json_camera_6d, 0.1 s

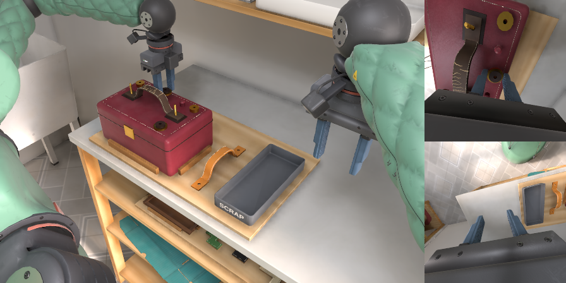R 196 25 599, 1 78 62, -77 -40 50, 50. L -130 -146 1059, 1 78 63, 63 -49 60, 34. Camera 708, -1 -78 -63
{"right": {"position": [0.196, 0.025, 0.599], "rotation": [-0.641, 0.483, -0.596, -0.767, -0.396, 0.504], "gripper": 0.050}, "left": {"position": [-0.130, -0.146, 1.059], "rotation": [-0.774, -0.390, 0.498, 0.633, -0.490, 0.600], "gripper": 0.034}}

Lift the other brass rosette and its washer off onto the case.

{"right": {"position": [0.196, 0.026, 0.598], "rotation": [-0.642, 0.483, -0.596, -0.767, -0.397, 0.504], "gripper": 0.050}, "left": {"position": [-0.130, -0.138, 1.065], "rotation": [-0.774, -0.390, 0.499, 0.633, -0.490, 0.599], "gripper": 0.024}}
